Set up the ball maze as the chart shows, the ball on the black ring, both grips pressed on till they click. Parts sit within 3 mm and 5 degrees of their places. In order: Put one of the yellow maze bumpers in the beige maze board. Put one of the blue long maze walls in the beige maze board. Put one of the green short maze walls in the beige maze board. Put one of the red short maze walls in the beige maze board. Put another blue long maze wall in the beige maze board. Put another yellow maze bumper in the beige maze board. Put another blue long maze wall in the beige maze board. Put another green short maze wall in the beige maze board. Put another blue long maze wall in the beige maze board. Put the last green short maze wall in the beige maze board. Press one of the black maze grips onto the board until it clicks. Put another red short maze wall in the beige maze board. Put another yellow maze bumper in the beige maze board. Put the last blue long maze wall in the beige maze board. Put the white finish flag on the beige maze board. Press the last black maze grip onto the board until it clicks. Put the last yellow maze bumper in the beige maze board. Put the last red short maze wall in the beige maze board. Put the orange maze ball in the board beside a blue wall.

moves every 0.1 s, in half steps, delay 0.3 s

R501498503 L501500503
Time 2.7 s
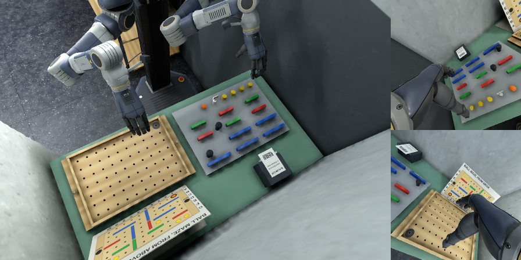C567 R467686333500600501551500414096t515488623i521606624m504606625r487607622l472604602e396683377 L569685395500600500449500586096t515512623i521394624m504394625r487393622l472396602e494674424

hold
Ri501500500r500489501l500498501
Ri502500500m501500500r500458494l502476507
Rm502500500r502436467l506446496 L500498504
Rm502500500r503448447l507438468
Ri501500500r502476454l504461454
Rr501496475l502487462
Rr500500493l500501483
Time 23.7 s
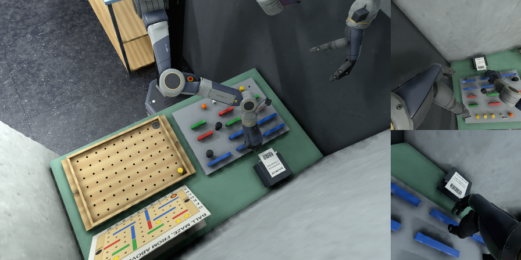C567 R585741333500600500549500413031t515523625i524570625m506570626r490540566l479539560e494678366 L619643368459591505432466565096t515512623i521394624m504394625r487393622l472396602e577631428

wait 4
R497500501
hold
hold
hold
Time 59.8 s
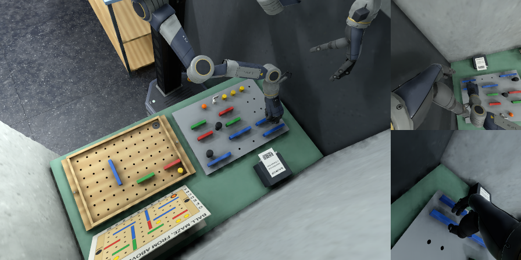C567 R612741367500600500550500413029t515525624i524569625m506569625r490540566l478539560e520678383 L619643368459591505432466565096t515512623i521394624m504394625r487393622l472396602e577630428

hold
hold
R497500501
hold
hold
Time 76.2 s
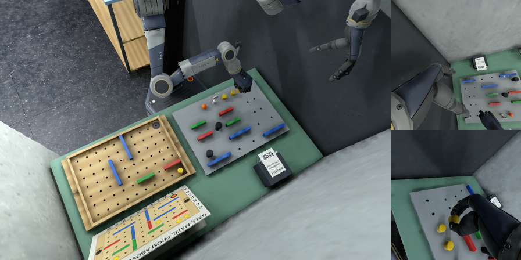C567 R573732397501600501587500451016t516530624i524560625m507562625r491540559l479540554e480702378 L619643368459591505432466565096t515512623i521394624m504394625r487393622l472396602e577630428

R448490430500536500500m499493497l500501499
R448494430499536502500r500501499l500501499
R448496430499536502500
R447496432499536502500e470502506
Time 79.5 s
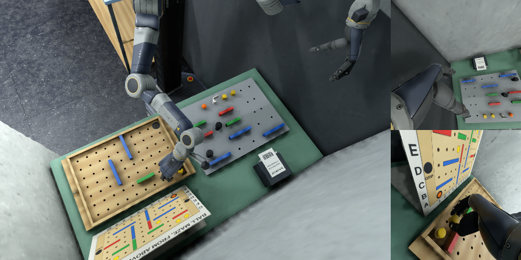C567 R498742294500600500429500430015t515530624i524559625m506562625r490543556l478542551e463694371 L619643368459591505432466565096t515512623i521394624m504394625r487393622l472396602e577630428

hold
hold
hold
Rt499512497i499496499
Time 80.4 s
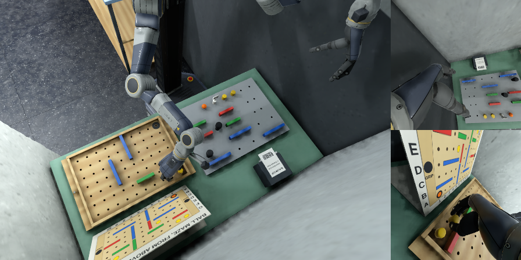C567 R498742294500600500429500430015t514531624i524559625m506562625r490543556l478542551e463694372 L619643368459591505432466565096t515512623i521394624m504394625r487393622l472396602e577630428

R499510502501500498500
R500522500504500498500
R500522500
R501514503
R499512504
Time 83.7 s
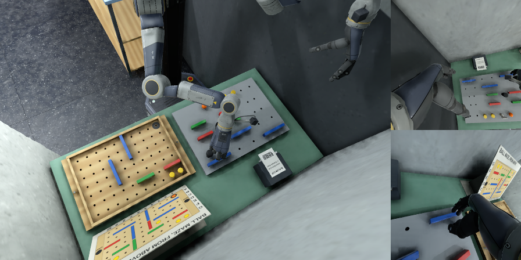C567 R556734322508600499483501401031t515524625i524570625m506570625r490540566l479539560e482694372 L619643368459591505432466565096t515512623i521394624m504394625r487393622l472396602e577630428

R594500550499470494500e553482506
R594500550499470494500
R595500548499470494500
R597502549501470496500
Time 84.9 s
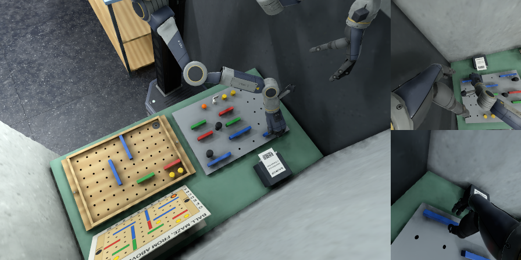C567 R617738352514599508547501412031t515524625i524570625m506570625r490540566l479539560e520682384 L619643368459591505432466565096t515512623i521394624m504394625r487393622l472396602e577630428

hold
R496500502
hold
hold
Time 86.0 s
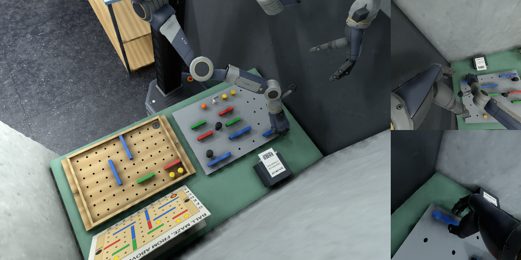C567 R620741353515599509549500413031t515524625i524570625m506570625r490540566l479539560e521682386 L619643368459591505432466565096t515512623i521394624m504394625r487393622l472396602e577630428

hold
R497514501t500506500i500495500m500495500
R496528499
R496530502i500495500m500495500
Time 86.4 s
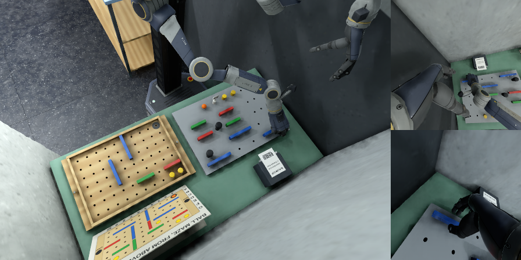C567 R620741353515599509549500413031t515524625i524570625m506570625r490540566l479539560e521682386 L619643368459591505432466565096t515512623i521394624m504394625r487393622l472396602e577630428

R498522503t500505500i500495500m500495500
R496514502t500504500i500495500m500495500
R496506502t500505500i500495500m500495500
Rt500505500i500495500m500494500
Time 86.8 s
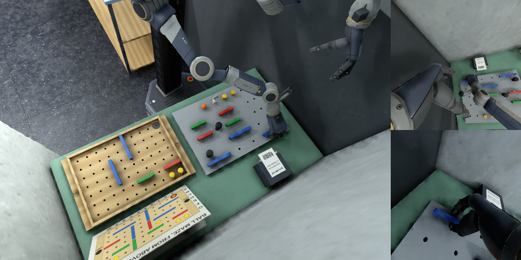C567 R620747353515599509549500413019t515530625i524564625m506564626r490540566l479539560e522683388 L619643368459591505432466565096t515512623i521394624m504394625r487393622l472396602e577630428

Rt500505500i500495500m500494500
Rt500504499i499498499m500498499
Rt501511496i498496498m500496497r500501498l500500498
Rt501518493i498493497m500493496r500500497l501500497
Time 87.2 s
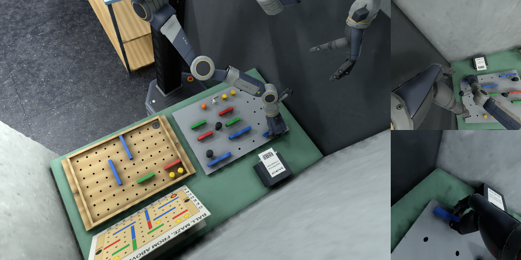C567 R620748353515599509549500413011t515533625i524559626m506559626r490540566l479539560e522683389 L619643368459591505432466565096t515512623i521394624m504394625r487393622l472396602e577630428

R496492502t502519493i498491497m500492496
R496484502i499490497m500491496r500500497l501501497
R493472500r500500497
R485462497l501500498
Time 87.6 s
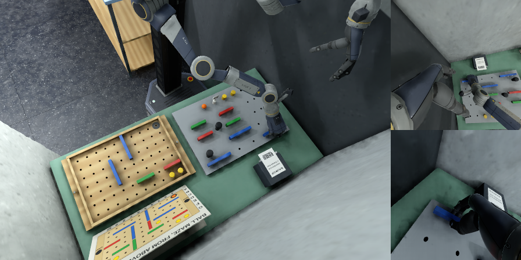C567 R620748353515599509549500413009t515535624i523560625m506559625r490540563l479539557e522683388 L619643368459591505432466565096t515512623i521394624m504394625r487393622l472396602e577630428

R464464493r500500497l500500498
R442470491
R422474485r500501497l500500498e421528456
R408480480e409530460
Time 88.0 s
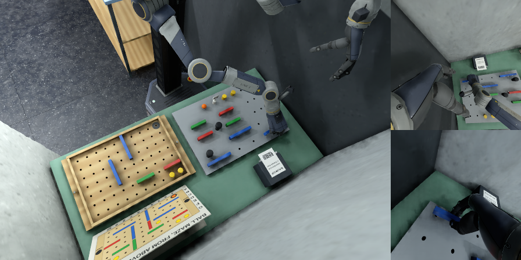C567 R616741352515599508549500413009t516535624i524559625m507559625r490540560l479539555e517685384 L619643368458591505432466565096t515512623i521394624m504394625r487393622l472396602e577630428

R397488478l500501498e404534471
R392490479r499501498e401536483
R390492478e402536493
R391496477e405532503
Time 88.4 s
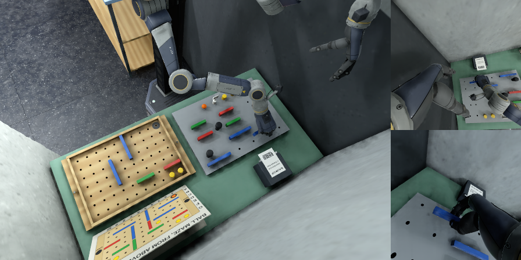C567 R597737348515598508549499413009t516535624i524559625m507559625r491541558l479540553e497692375 L619643368459591505432466565096t515512623i521394624m504394625r487393622l472396602e577630428

R391498477r500502499l500501499e407530511
R390500478e409528519
R390500478e414526525
R391500477e418522530
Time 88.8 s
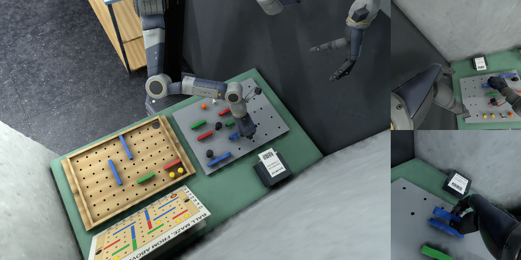C567 R574736343516598508549499413009t516535624i524559625m507559625r490542556l478541551e476700376 L619643368459591505432466565096t515512623i521394624m504394625r487393622l472396602e577630428

R391500477e424518536
R392500479e428514541
R392498479e434512543
R393500478e439510542
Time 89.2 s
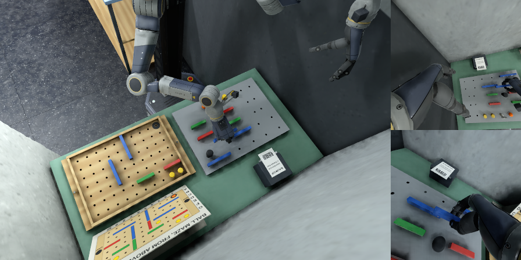C567 R550736337516598508549500413009t516535624i524559625m507559625r490543556l478542551e457706383 L619643368459591505432466565096t515512623i521394624m504394625r487393622l472396602e577630428

R393500478e444506542
R393498478e449500541
R393498478e453498539
R392498479e456496534
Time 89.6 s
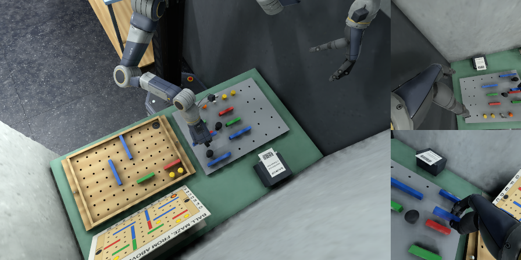C567 R526736332516598508549499413009t516535624i524559625m507559625r490543556l478542551e443708394 L619643368459591505432466565096t515512623i521394624m504394625r487393622l472396602e577630428

R392498479e459492530
R393498478e464488526
R393500478e466486523
R394498479
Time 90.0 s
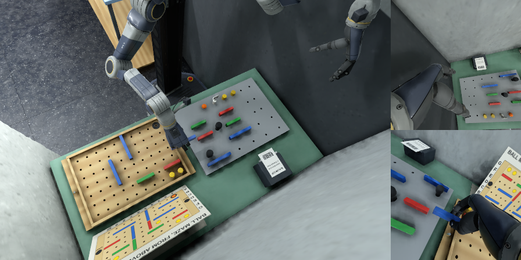C567 R502736327516598508549500413009t516535624i524559625m507559625r490543556l478542551e433708403 L619643368459591505432466565096t515512623i521394624m504394625r487393622l472396602e577630428

R392498479
R392498479
R393498478
R394498479e471474497
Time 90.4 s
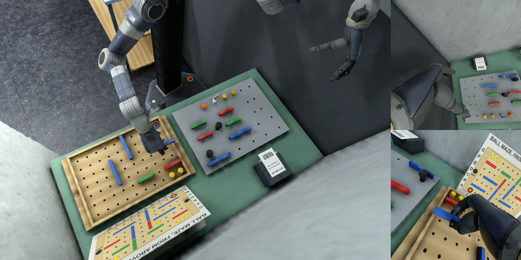C567 R479736322515598508549500413009t516535624i524559625m507559625r490543556l478542551e426705408 L619643368459591505432466565096t515512623i521394624m504394625r487393622l472396602e577630428

R394498479e471470493
R393498478e476472489
R392498479e480472482
R393498480e481468478
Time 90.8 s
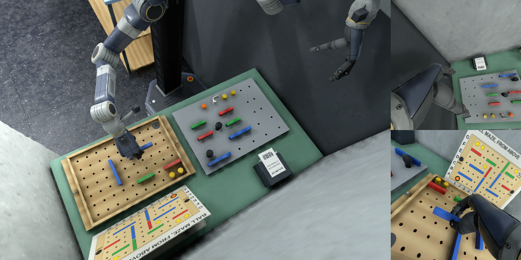C567 R455736316515598509549500413009t516535624i524559625m507559625r490543556l478542551e420700409 L619643368459591505432466565096t515512623i521394624m504394625r487393622l472396602e577630428

R394498479
R399498479
R416502483499500502500
R436508489
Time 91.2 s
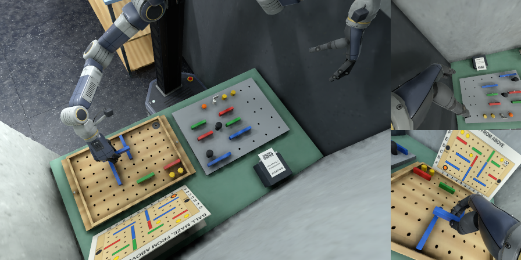C567 R431736311516598509549500413009t516535624i524559625m507559625r490543556l478542551e416693405 L619643368459591505432466565096t515512623i521394624m504394625r487393622l472396602e577630428

R461514494
R484516499
R496510502
R501504503t503518494m498490496
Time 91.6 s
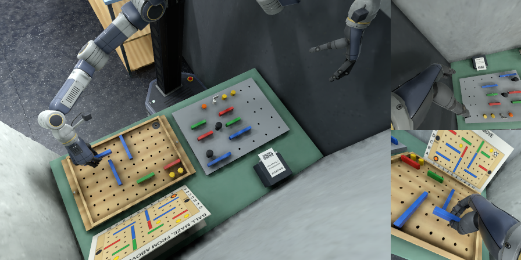C567 R417739308515598509549500413009t516535624i524559625m507559625r490543556l478542551e415688398 L619643368459591505432466565096t515512623i521394624m504394625r487393622l472396602e577630428

R501500503
hold
hold
Rm500492496
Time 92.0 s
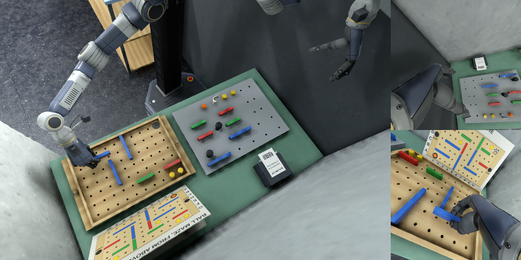C567 R416740308515599508549500413009t516535624i524559626m506558625r490543556l478542551e416689398 L619643368459591505432466565096t515512623i521394624m504394625r487393622l472396602e577630428

R501498503
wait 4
R502498504
hold
R502498504
hold
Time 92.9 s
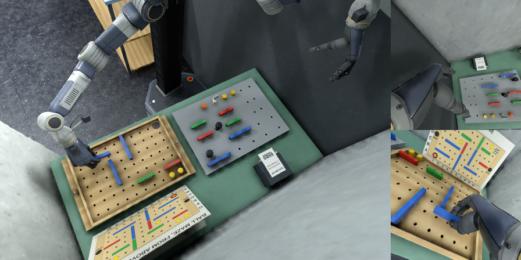C567 R416741308515599508549500413009t516535624i524559626m505558625r490543556l478542551e416689398 L619643368459591505432466565096t515512623i521394624m504394625r487393622l472396602e577630428

Rt501518493
hold
R501506503499496497500
R499520504497492493500
R501524503497492493500
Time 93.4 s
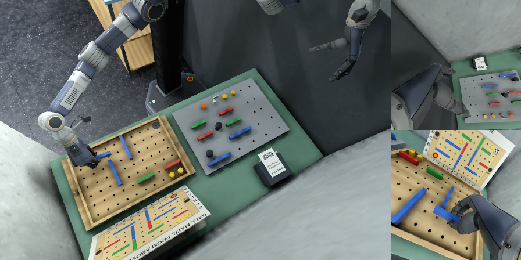C567 R416741308515599508549500413009t516535624i524559626m505558625r490543556l478542551e416689398 L619643368459591505432466565096t515512623i521394624m504394625r487393622l472396602e577630428

R501518503
R501512503
R501512503
R501510503
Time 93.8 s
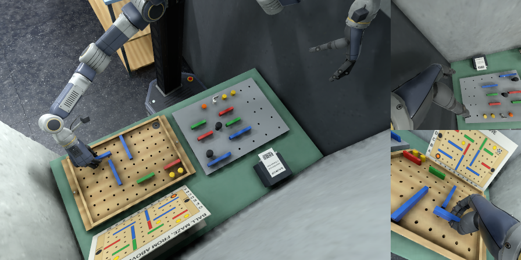C567 R417745308518598508553497415009t516535624i524559626m505558625r490543556l478542551e418689396 L619643368459591505432466565096t515512623i521394624m504394625r487393622l472396602e577630428

hold
R501500503
hold
hold
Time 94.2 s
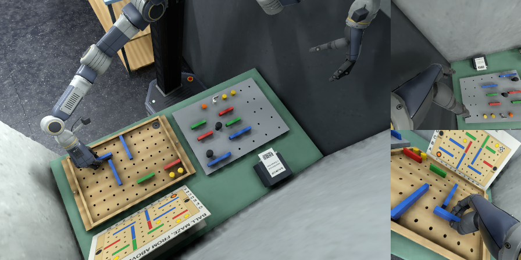C567 R417748308518598508553497415009t516535624i524559626m505558625r490543556l478542551e418690395 L619643368459591505432466565096t515512623i521394624m504394625r487393622l472396602e577630428

R501500503t500509497i499495498m500496498
R501502503t501500500i500499500m500499500
Rt500499500i500502500m500501500
R501496503t500498500i500503500m500503500
R501488503t500497500i500504500m500504500
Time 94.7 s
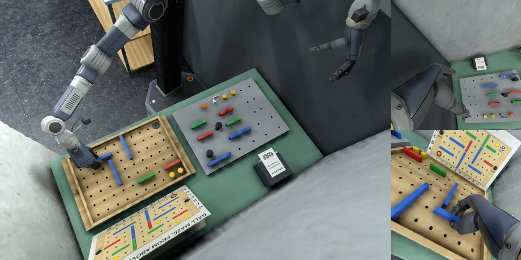C567 R416748308518598508553497415010t516534624i524559625m505559625r490543556l478542551e419690395 L619643368459591505432466565096t515512623i521394624m504394625r487393622l472396602e577630428

R502478504t500493500i500508500m500508500r500499502l500499501
R506462506m500507500r500496503l501497503e486490510
R512448510t499495500r500499505l501498505
R533440519499498502500m501502500r500499504
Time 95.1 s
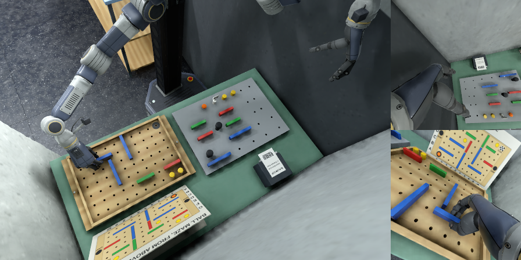C567 R417746308518598508553497415019t516530625i524564626m506563625r490543556l478541551e418690396 L619643368459591505432466565096t515512623i521394624m504394625r487393622l472396602e577630428

R556442532r500501505l500500503
R580452543499498502500r500499505l500501503
R594464550499498502500e518548545
R600474551499498502500r500500502l500500502e544564536
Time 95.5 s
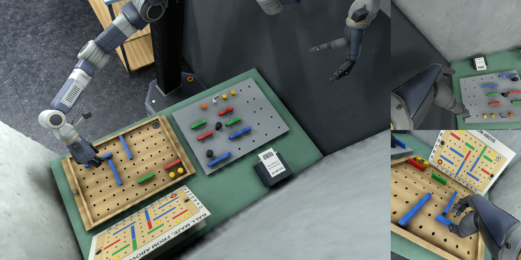C567 R424735311517598507554497416028t515525625i524569626m506568625r490541561l479539556e415691403 L619643368459591505432466565096t515512623i521394624m504394625r487393622l472396602e577630428

R600482551499498502500r500500501e563572524
R602488552498498503500e576572519
R601492554l501500501e587566516
R601496554501498503500e593556515
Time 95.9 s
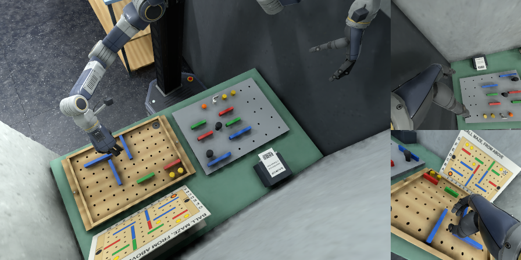C567 R445729322515599506555497416029t515525625i524569626m506568625r490540565l478539558e423704412 L619643368459591505432466565096t515512623i521394624m504394625r487393622l472396602e578630428

R601498554501498503500e593548518
R601498554498498503500e588540522
R599498553498498503500e573528527
R598498552501498503500
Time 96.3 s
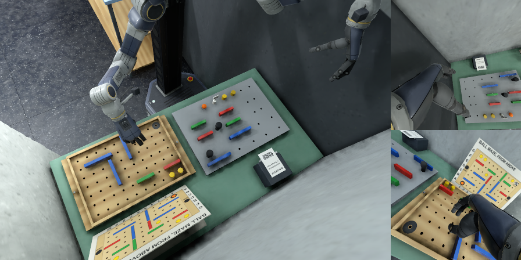C567 R467728333512599506556498417029t515525625i524569626m506568625r490540566l479539559e443717416 L619643368459591505432466565096t515512623i521394624m504394625r487393622l472396602e577630428

R594500550501498503500
R581500544499498502500
R565498535499498502500
R546498525
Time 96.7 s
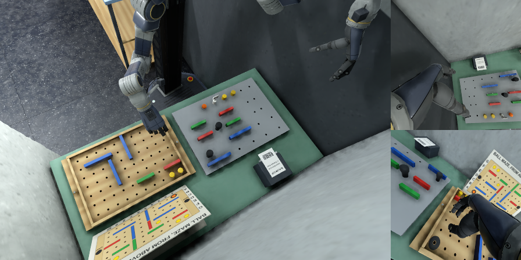C567 R488728344510599505556499417029t515525625i524569626m506568625r490540566l479539559e457722423 L619643368459591505432466565096t515512623i521394624m504394625r487393622l472396602e577630428

R528498516
R512498508
hold
hold
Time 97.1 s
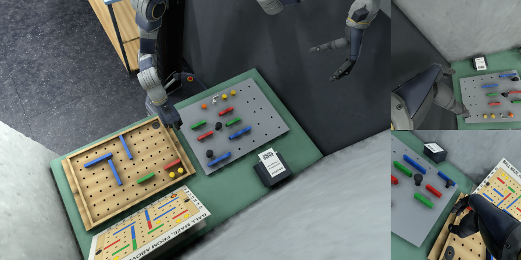C567 R499728350509600505557499418029t515525625i524569626m506568625r490540566l479539559e462723427 L619643368459591505432466565096t515512623i521394624m504394625r487393622l472396602e577630428

hold
R499500502
R497500501
hold
R499500502
hold
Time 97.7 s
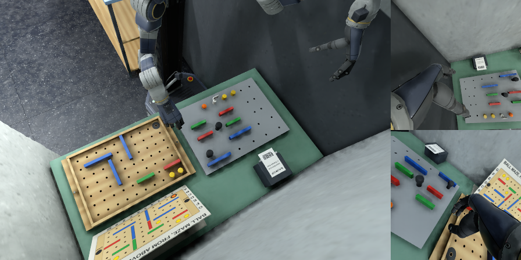C567 R499728350509599505557499418029t515525625i524569626m506568625r490540566l479539559e462723427 L619643368459591505432466565096t515512623i521394624m504394625r487393622l472396602e577630428

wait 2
B500493497
B499481493
B497469488
B496458483
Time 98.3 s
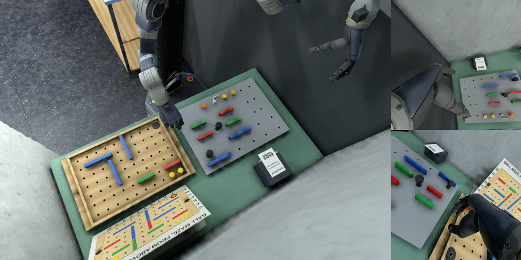C567 R499728349509599505557499418029t515525625i524569626m506568625r490540566l479539559e461723426 L619643368459591505432466565096t515512623i521394624m504394625r487393622l472396602e576630427

B496449479
B495445477
B495445477
B495447479
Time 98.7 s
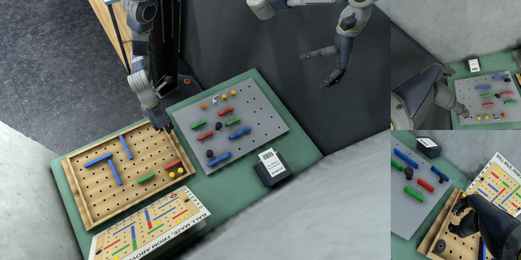C567 R481728341509600504554499416029t515525625i524569626m506568625r490540566l479539559e444723419 L602643355459591506435466568096t515512623i521394624m504394625r487393622l472396602e559630414

B496452481
B496461484
B497473488
B499485494
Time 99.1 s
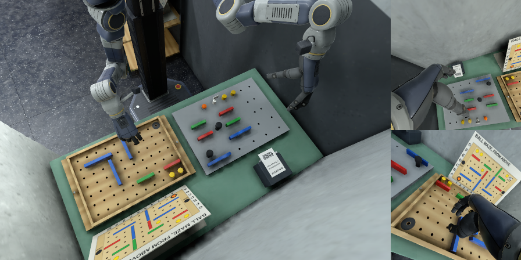C567 R451728329510599504548499412029t515525625i524569626m506568625r490540566l479539559e421723410 L572643334460591509439466572096t515512623i521394624m504394625r487393622l472396602e535630397

hold
hold
hold
hold
